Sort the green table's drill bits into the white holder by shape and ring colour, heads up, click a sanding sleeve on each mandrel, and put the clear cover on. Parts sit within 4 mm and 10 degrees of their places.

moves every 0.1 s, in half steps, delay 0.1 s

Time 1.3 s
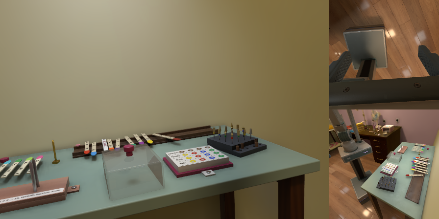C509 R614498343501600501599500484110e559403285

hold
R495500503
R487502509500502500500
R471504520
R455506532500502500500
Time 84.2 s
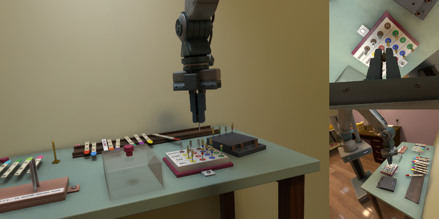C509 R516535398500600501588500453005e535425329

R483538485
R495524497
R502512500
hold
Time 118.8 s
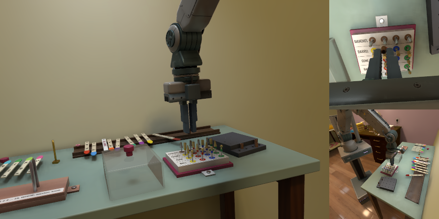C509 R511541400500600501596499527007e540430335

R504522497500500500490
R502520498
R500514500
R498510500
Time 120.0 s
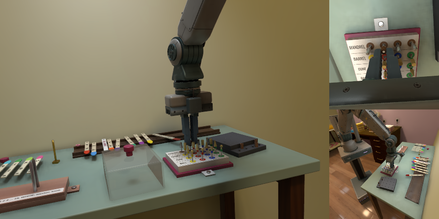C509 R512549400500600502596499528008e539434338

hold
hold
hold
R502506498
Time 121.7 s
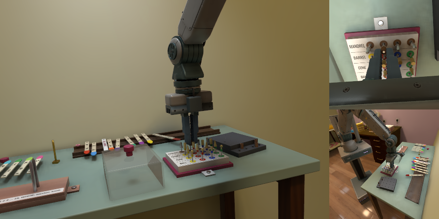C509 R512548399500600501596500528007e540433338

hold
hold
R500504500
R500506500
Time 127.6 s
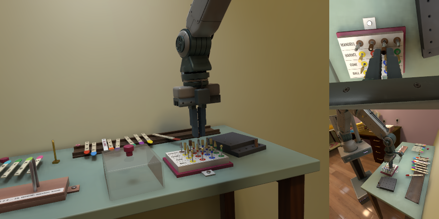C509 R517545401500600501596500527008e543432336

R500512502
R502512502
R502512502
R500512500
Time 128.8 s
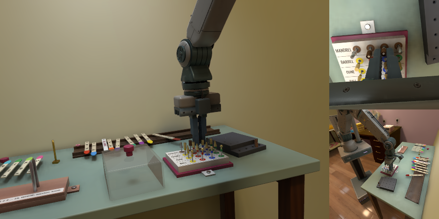C509 R517550402500600501596499527008e542435339

hold
R500504500
R500500500498500500505
R500498500
hold
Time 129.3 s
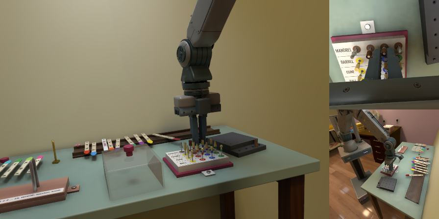C509 R517550402500600501596500527013e542435339

hold
R500498500
R500488500
R500478500
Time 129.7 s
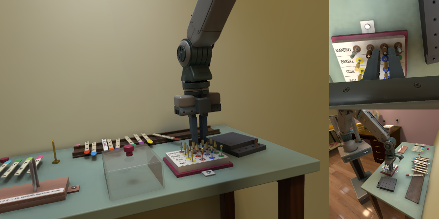C509 R517550402500600501596500527013e542435339

R499476504
R498482509
hold
R498496502
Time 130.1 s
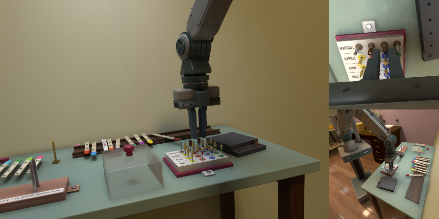C509 R517545403500600501596500527013e543433338

hold
R500500500500500500487
hold
hold
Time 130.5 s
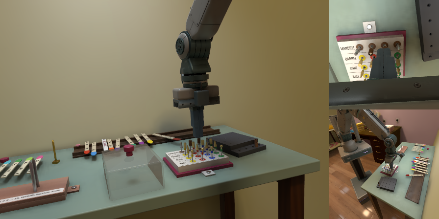C509 R517545403500600501596500527000e543433338

hold
R502504500
R502510500
R500518500
R500524500
R500530500
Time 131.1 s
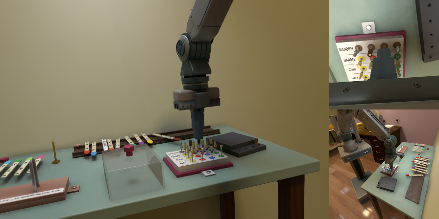C509 R517546403500600501596500527000e542434338

R500534500
R500538500
hold
R500528500
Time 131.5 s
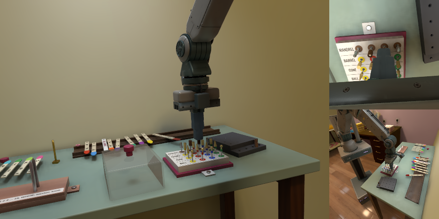C509 R517547403500600502596500527000e542434339

R500510500
R500498500
R500492500
R500490500500500500513
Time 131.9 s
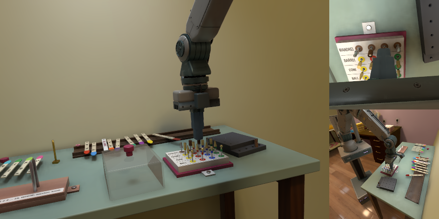C509 R517547403500600500596500527000e542434338

R502492500
hold
hold
R500504500
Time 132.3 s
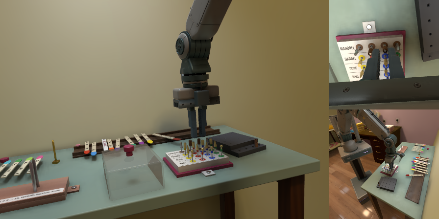C509 R517545403500600500596500527013e542433338

R500512500
R500518500
R500516500
hold
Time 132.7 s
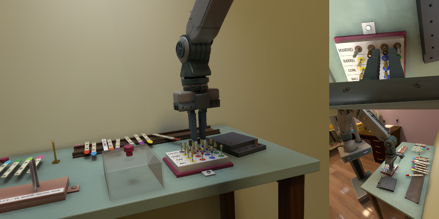C509 R517548403500600500596500527013e542434338

hold
R500502500502500500487
hold
R500500498500500500500
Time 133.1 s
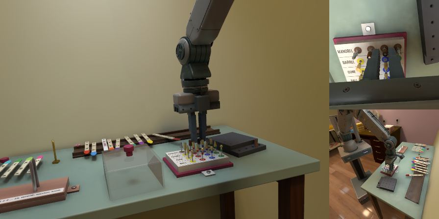C509 R517548403500600501596499527007e542435339

hold
hold
R500496500
R500494500
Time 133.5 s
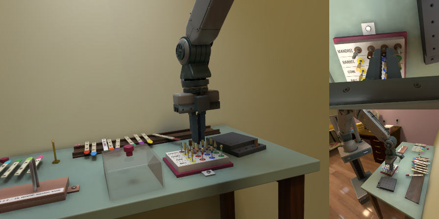C509 R517548403500600501596500527007e542435339

hold
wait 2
R500504500
R500506500
hold
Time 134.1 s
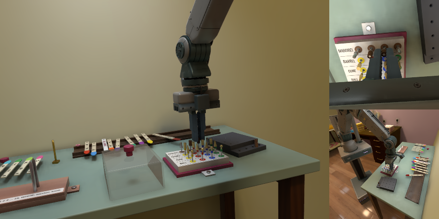C509 R517548403500600501596500527007e542434339

R500502500500500500510
R502500500500500500505
hold
hold
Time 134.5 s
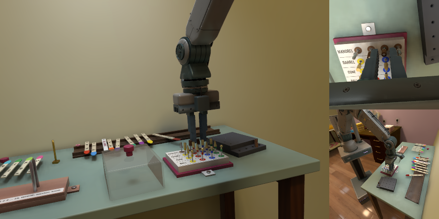C509 R517548403500600501596500527012e542435339

R500496498
R500482498
R504468501
R535464503500494500500
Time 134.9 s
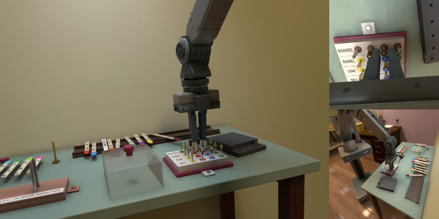C509 R517547403500600501596500527012e542434338

R568472504500488500504
R597484505500486500500
R606494507500484500500e568498492
R610502508500484500500e570506494
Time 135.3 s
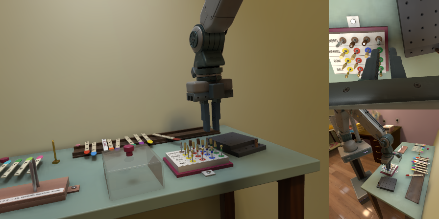C509 R529541403500600501594499533016e549431335

R610508508500484500500e564510495
R595520505500488500500
R574532503500490500500
R546538503
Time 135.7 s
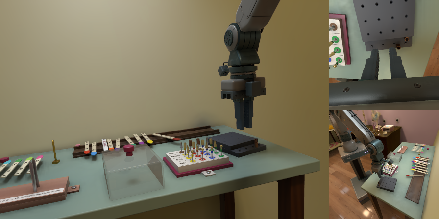C509 R550543405500600501590499543016e562433335

R521532502
hold
R498506498
hold
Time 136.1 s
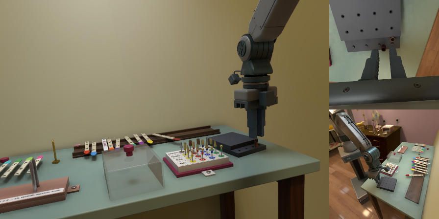C509 R557549405500600501589500545016e566436337

R500500500
R500500500
R500510500
R500520498
R500526498
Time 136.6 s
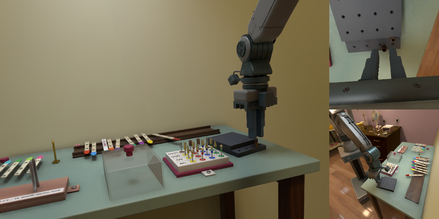C509 R556550405500600501589499545016e565437337

R500524498
R500516500
hold
R500500500
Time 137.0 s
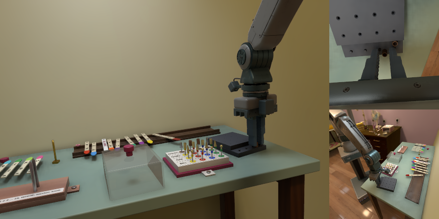C509 R556555405500600501589499545016e565439339

R500500500500500500491
R500500500
hold
hold
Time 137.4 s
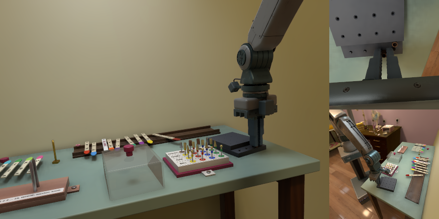C509 R556555405500600501589499545008e565439339

hold
R500494500
R500486500
R500470500
R498456498
R479440498500504500500
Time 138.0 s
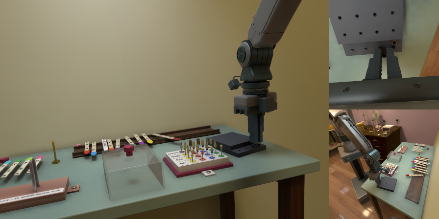C509 R556552405500600501589499545008e565437338

R456432495500508500500
R423444491500510500500
R402468489500510500500
R390488490498510500500
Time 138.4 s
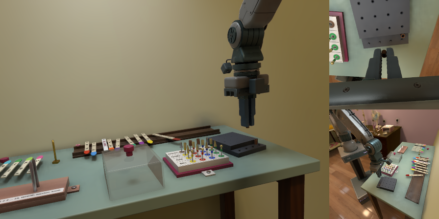C509 R548540404500600501591499541008e560430333

R387496488498512500500
R387500486500512500500
R389500488500512500500
R396502489500510500500
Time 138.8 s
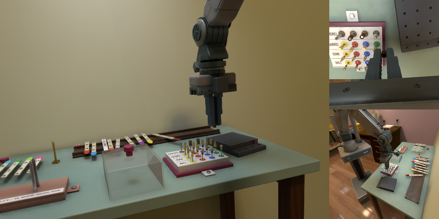C509 R525538402500600501594499534008e548429333

R411506492500510500500
R440510494
R467514497
R487512498
